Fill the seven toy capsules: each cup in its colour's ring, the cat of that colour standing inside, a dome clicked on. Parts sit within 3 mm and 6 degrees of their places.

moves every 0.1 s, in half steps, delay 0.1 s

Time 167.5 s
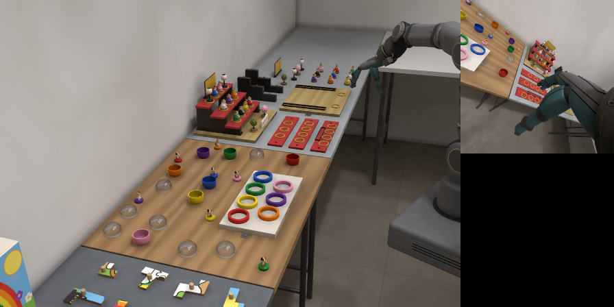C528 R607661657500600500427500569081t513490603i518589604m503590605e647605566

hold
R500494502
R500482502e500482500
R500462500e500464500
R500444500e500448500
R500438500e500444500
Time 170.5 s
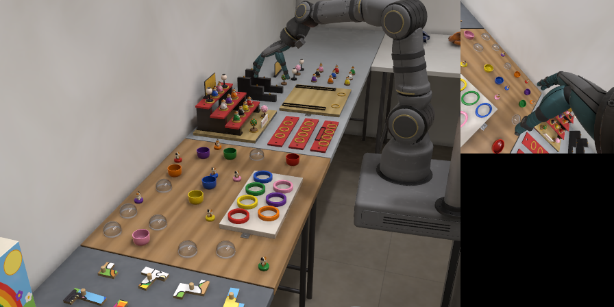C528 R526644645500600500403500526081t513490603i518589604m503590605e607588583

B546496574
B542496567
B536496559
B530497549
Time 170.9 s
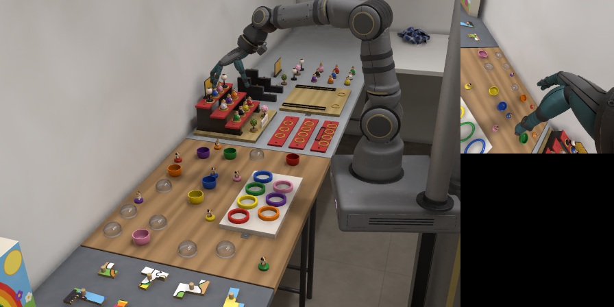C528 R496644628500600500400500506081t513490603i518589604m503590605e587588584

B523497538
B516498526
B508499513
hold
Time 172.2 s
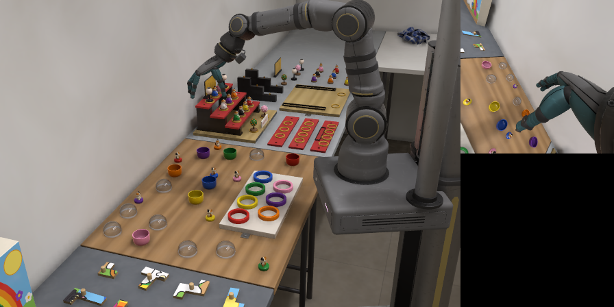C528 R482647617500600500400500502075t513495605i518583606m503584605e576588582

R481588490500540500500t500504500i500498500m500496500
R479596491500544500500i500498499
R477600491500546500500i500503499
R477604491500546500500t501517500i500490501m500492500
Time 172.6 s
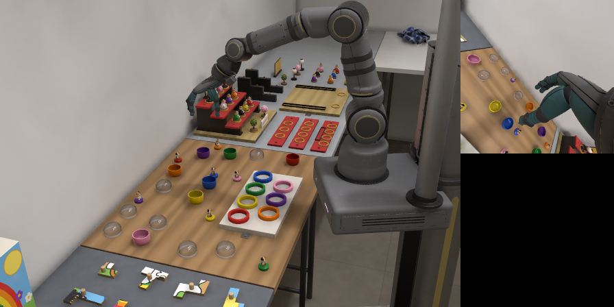C528 R479662616500600500403500525065t513502605i518579606m503580605e573588582

R477602491500546500500t500499500i500499500m500499500
R476602489500548500500i500501499
R478602489500548500500m500503500
R479602491502548500500
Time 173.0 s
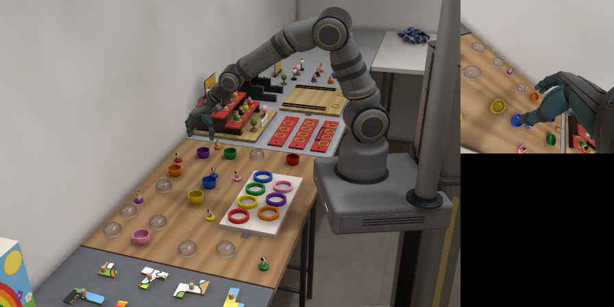C528 R475680614501600499413501550062t513503605i518577606m503578605e563591579

R479600493502548502500i500501500
R479600493502548502500
R479600493500546502500
R479600493500546502500
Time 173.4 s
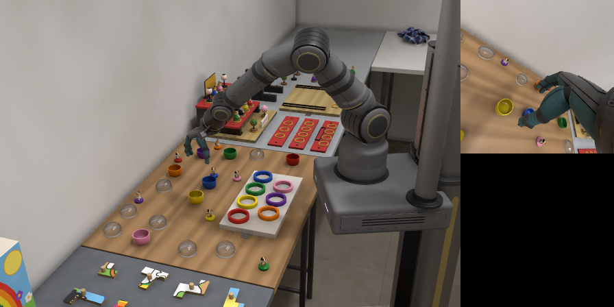C528 R472697613500600500430500572066t513500605i518579605m503579605e548601567

R481598492500544500500
R485594492500542500500
R489580493500536500500
R494564497500530502500
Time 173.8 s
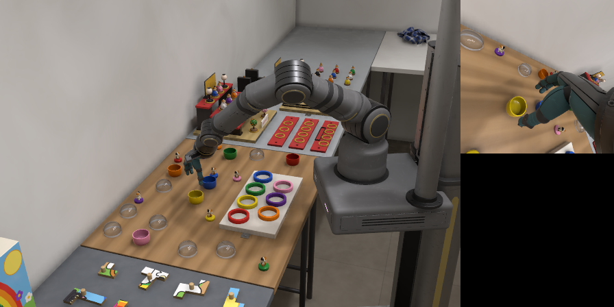C528 R469713611500600500451500587066t513500605i518579605m503579605e537617556

R496538499
R498518502500508500500
R500504502500502500500
hold
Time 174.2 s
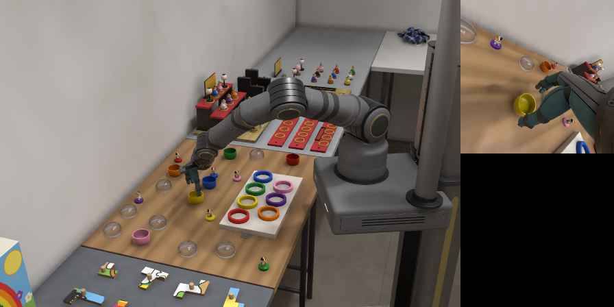C528 R468720611500600500460500592066t513500605i518579605m503579605e533626553

hold
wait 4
R499508510
R500518516
R500530516
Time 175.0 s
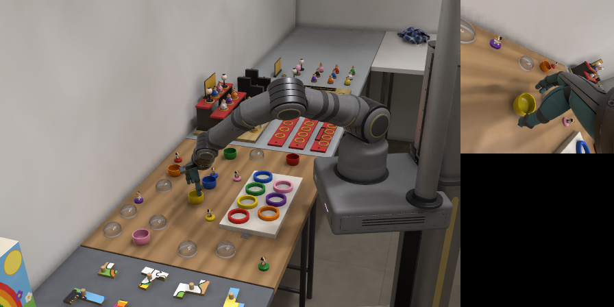C528 R468720611500600500460500592066t513500605i518579605m503579605e533626553

R499536508
R501530504
hold
hold
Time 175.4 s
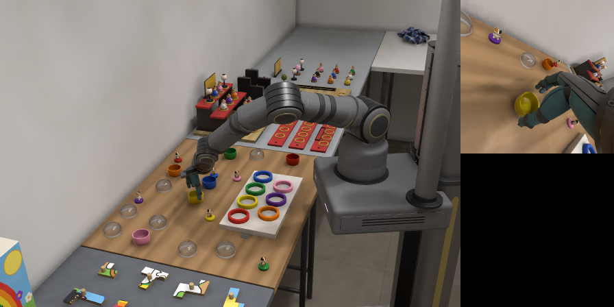C528 R468726613500600500460500592066t513500605i518579605m503579605e531630554

R500500500
hold
R500500500t500501500i500497500m500497500
R500506500t500506500i500491500m500492500
R500514500t500510500i500488500m500488500
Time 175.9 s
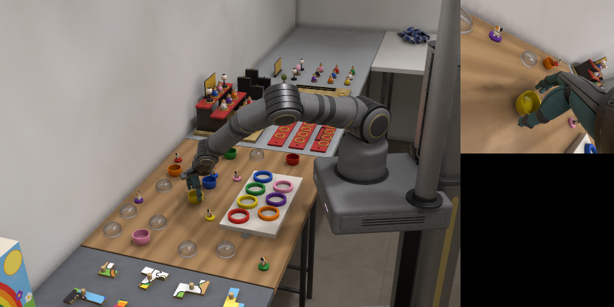C528 R468727613500600500460500592064t513501605i518577605m503577605e530630554

R500514500t500510500i500489500m500489500
Rt500509500i500495500m500495500
Rt500499500
Rt500503499i500496499m500499499
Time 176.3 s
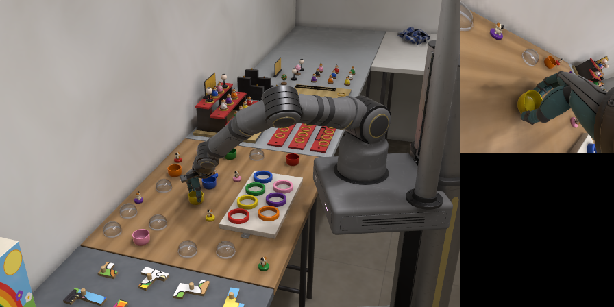C528 R468728613500600500460500592045t513509605i518566605m503567605e530631554

Rt500509499i500493499m500496499
Rt501512499i500492499
hold
Rt501514498i499490499m500494499
hold
Rm500494499
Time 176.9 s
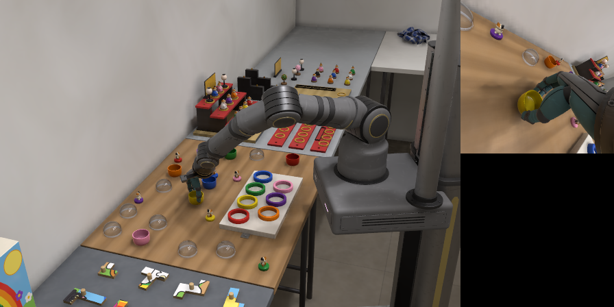C528 R468728613500600500460500592042t513511605i518565605m503565605e530631554

hold
hold
R502480502500504498500
R506460499500506498500
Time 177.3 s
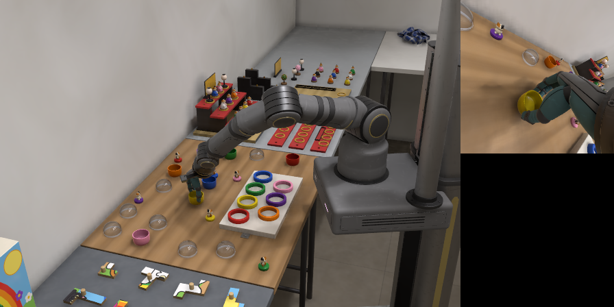C528 R468728613500600500460500592042t513510604i518564605m503565605e530631554

R527440492500514500500
R552436485500520500500
R582448477500528500500
R601464471500530500500
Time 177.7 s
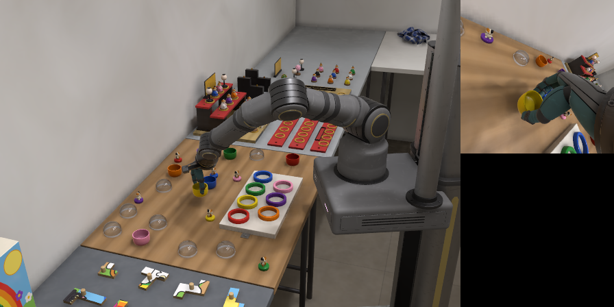C528 R473719611500600500468500595042t513510604i518564605m503565605e534626551

R615482467500532500500
R619492466500532498500
R617500468500532498500
R609506470500530498500
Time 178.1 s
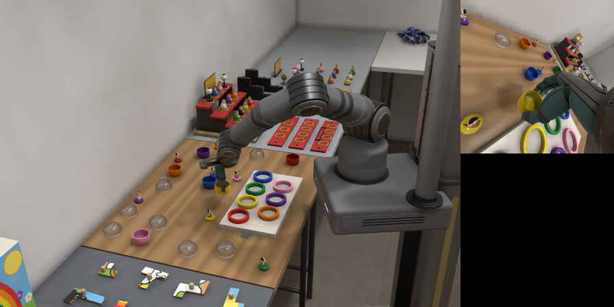C528 R492716606500600500486500599042t513510604i518564605m503565605e543619542

R592514476500526498500
R568518481502520498500
R541516491
hold
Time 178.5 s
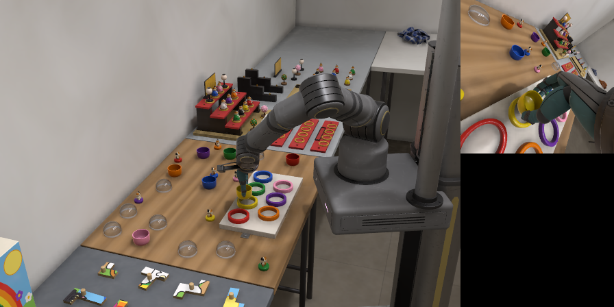C528 R507718602500600500500500600042t513510604i518564605m503565605e551618535

hold
hold
hold
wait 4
R496512501498500488500
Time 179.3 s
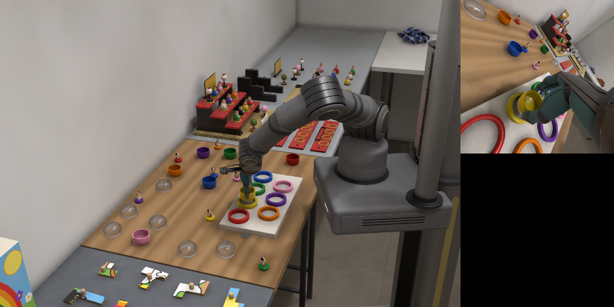C528 R508719601501600501501499600042t513510604i518564605m503565605e551618534

R492524499497502478500
R490524499
R490516501499500492500
R498508502499500510500
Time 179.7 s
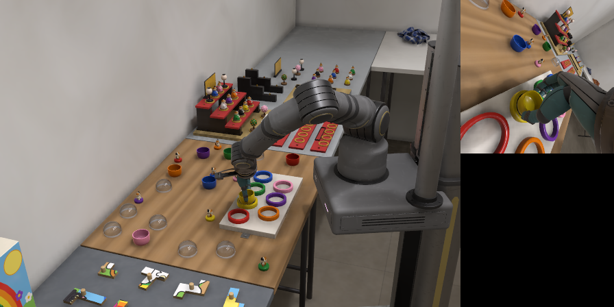C528 R508722601510599500502500600042t513510604i518564605m503565605e548621536

R504508501501500520500
R508508499501500520500
R506510499
hold
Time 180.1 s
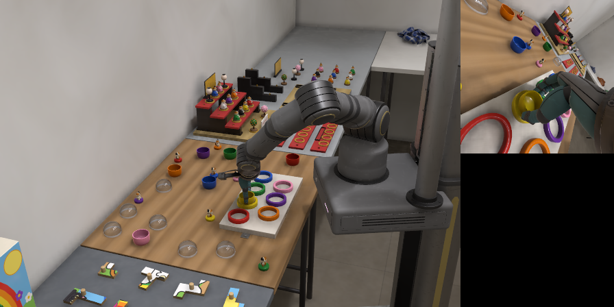C528 R508723601501600500502500600042t513510604i518564605m503565605e548621535

hold
hold
Rt500511499i500493499m501496499
R498498502t500504500i500498500m500499500
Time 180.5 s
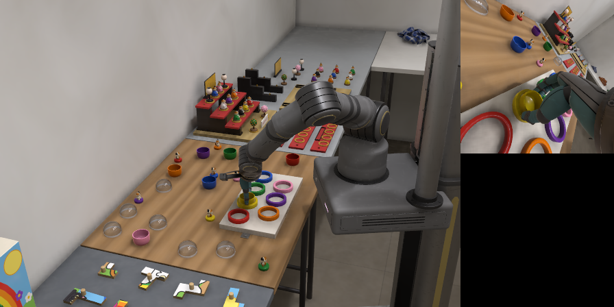C528 R508724601500600500501500600042t513510604i518564605m503565605e549622534

R498496502t500499500i500501500m500501500
R498494502t500499500i500501500m500501500
R498482502t500498500i500502500m500502500
R495470507t500498500i500502500m500503500
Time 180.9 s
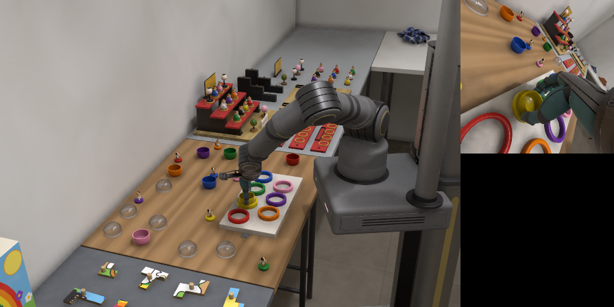C528 R508723601500600500502500600045t513508604i518566605m503566605e549622534

R479464525500504500500t500495500i500507500m500506500
R460470550500508500500t500491500i500512500m500511500
R435480575500510498500t500493500
R421490591500512500500t500496500
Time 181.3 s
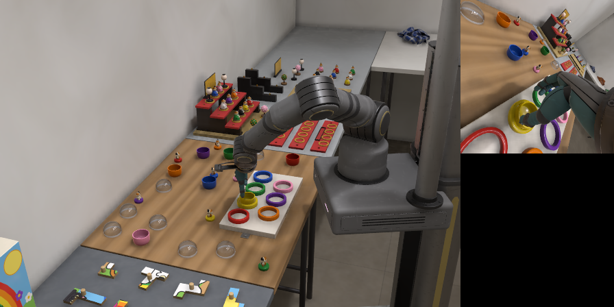C528 R504718606500600500504500600060t512502605i518575606m503574605e548619536

R412496600500512500500
R413500602500512500500
R414504600500512500500
R421510593500510502500
